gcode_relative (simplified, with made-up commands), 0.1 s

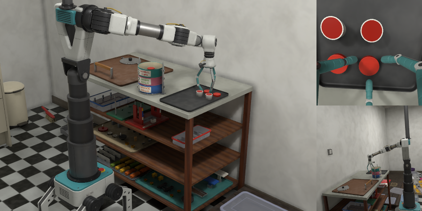R 672 -385 23, -1 0 -100, 50 87 0, 58, tips 0 -35 199, 31 18 199, -31 18 200. Base. Camera -1442 -1841 995, 69 61 -39, 66 -75 0

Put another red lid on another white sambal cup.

G91 G1 X0.0 Y0.0 Z0.0 A0.0 B0.0 C0.0 S58.4
